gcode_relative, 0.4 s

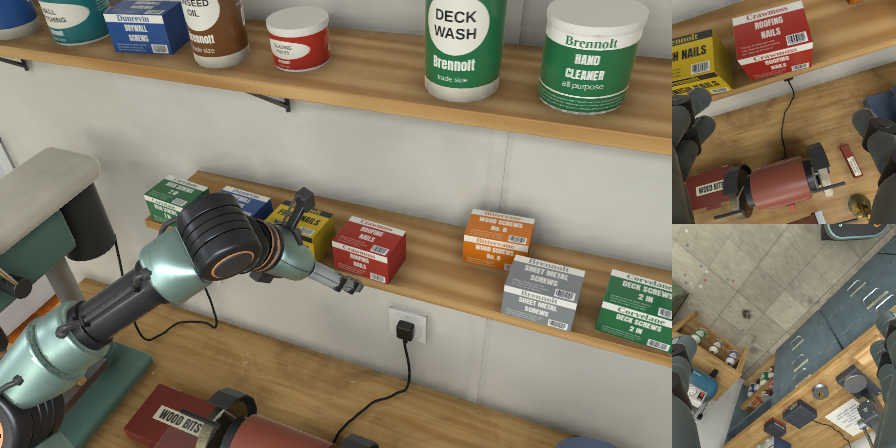R 322 -497 84, 0 0 -100, 0 100 0, 126, tips 0 -75 146, 12 74 147, -12 74 147. L 384 561 127, 54 43 -72, 46 -87 -17, 104, tips 0 61 148, 12 -61 149, -12 -61 149. Camera 239 -33 685, 22 75 -63, 94 -34 -8

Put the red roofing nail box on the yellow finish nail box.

T1 G91 G1 X1.1 Y0.4 Z-0.1
T2 G91 G1 X28.3 Y25.3 Z14.1 A0.6 B-17.2 C9.5 S114.5
T2 M100 (thumb) 0.0 13.8 -2.8
T2 M100 (index) 0.0 -10.6 -2.9
T2 M100 (middle) 0.0 -10.6 -2.9
